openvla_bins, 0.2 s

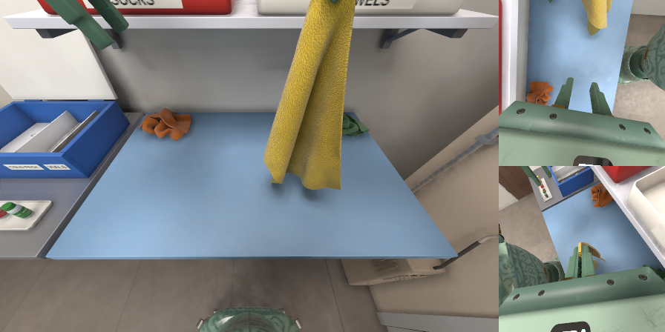R 100 -204 187, -65 35 68, 26 -74 62, 3. L -177 -172 206, 35 48 81, -9 87 -48, 32. Base. Head 0 50. Camera 1229, 0 -64 -77

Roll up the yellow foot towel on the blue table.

128 128 128 128 128 128 0 128 128 128 128 128 128 75 128 128 128 128 128
